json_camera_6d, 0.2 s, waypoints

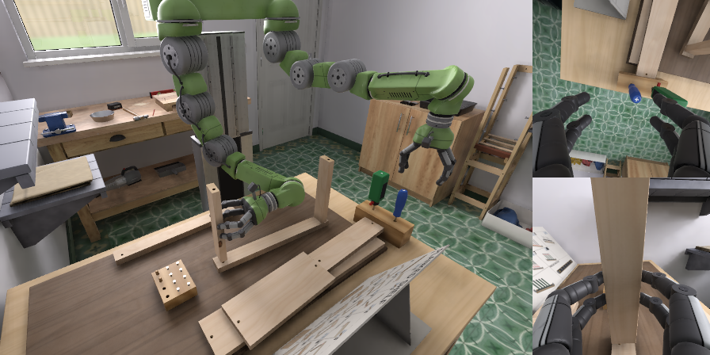R -135 137 786, -86 36 -35, -49 -45 74, 40, tips 18 -26 145, 18 30 146, -18 30 146, -18 -26 146. L 465 -15 813, 1 86 52, -73 -34 59, 89, tips 18 52 147, 18 -52 147, -18 -52 147, -18 52 147. Base. Camera 700, -1 -86 -52
{"right": {"position": [-0.135, 0.137, 0.786], "rotation": [-0.113, -0.815, -0.569, -0.491, -0.452, 0.745], "gripper": 0.040, "thumb": [0.018, -0.026, 0.145], "index": [0.018, 0.030, 0.146], "middle": [-0.018, 0.030, 0.146], "ring": [-0.018, -0.026, 0.146]}, "left": {"position": [0.465, -0.015, 0.813], "rotation": [-0.686, 0.383, -0.618, -0.727, -0.345, 0.594], "gripper": 0.089, "thumb": [0.018, 0.052, 0.147], "index": [0.018, -0.052, 0.147], "middle": [-0.018, -0.052, 0.147], "ring": [-0.018, 0.052, 0.147]}, "base": [0.000, 0.000, 0.000]}

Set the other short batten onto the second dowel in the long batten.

{"right": {"position": [-0.136, 0.139, 0.788], "rotation": [-0.113, -0.815, -0.568, -0.491, -0.452, 0.745], "gripper": 0.026, "thumb": [0.018, 0.016, 0.121], "index": [0.018, -0.027, 0.108], "middle": [-0.018, -0.029, 0.106], "ring": [-0.018, 0.029, 0.107]}, "left": {"position": [0.465, -0.015, 0.814], "rotation": [-0.686, 0.384, -0.618, -0.727, -0.344, 0.594], "gripper": 0.089, "thumb": [0.018, 0.053, 0.147], "index": [0.018, -0.052, 0.147], "middle": [-0.018, -0.052, 0.147], "ring": [-0.018, 0.053, 0.147]}, "base": [0.000, 0.000, 0.000]}
